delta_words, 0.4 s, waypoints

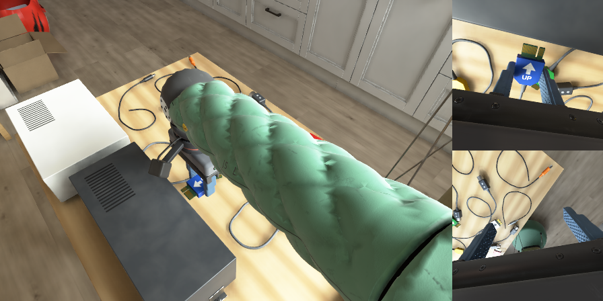R -86 280 776, 0 100 0, 9 0 100, 110. L -56 490 342, -1 100 1, -64 -1 77, 39. Camera 556, -1 76 65, 100 2 0

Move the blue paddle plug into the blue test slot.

R left 1 down 1 away 1 tipaway 0 L down 8 near 12 tipaway 0 close 10
